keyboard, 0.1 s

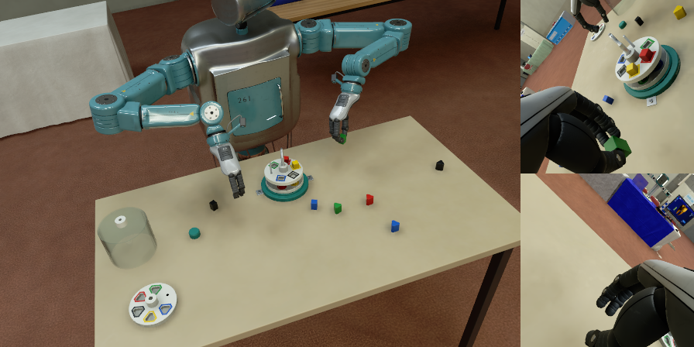R -155 814 923, 0 100 -1, 29 -1 -96, 30, tips 15 24 124, 24 69 126, 7 70 125. L 179 810 1131, 11 99 -9, 60 0 80, 14, tips 15 -33 124, 24 -61 125, 6 -62 125. Base. Camera 941, -7 64 77, 99 10 0

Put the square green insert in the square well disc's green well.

R> a7 f4 s6 L> a21 r8 s7 x14
